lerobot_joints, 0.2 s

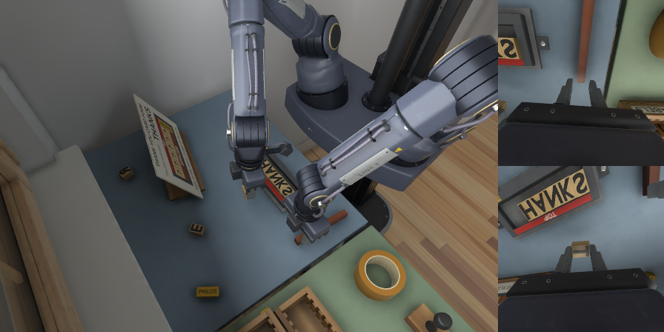R joints -13 48 13 97 -38 50 76, 462 -41 82, 0 0 -100, 43 90 0, 33. L joints -13 43 -3 107 -29 37 24, 441 131 53, 0 0 -100, 19 98 0, 31. Torso joints 503. Base. Camera 791 314 849, -40 -43 -81, -74 67 1
{"right_j1.pos": -13.2, "right_j2.pos": 48.2, "right_j3.pos": 12.6, "right_j4.pos": 97.0, "right_j5.pos": -37.9, "right_j6.pos": 50.3, "right_j7.pos": 76.0, "right_grip.pos": 30, "left_j1.pos": -12.7, "left_j2.pos": 42.7, "left_j3.pos": -3.4, "left_j4.pos": 107.3, "left_j5.pos": -29.3, "left_j6.pos": 37.3, "left_j7.pos": 23.6, "left_grip.pos": 28, "t1.pos": 503.4, "forward.pos": 0.0, "left.pos": 0.0, "turn_left.pos": 0.0}

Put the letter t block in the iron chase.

{"right_j1.pos": -15.1, "right_j2.pos": 42.9, "right_j3.pos": 7.6, "right_j4.pos": 105.4, "right_j5.pos": -35.2, "right_j6.pos": 45.2, "right_j7.pos": 93.9, "right_grip.pos": 21, "left_j1.pos": -12.7, "left_j2.pos": 42.6, "left_j3.pos": -3.4, "left_j4.pos": 107.4, "left_j5.pos": -29.3, "left_j6.pos": 37.4, "left_j7.pos": 23.6, "left_grip.pos": 28, "t1.pos": 503.0, "forward.pos": 0.0, "left.pos": 0.0, "turn_left.pos": 0.0}
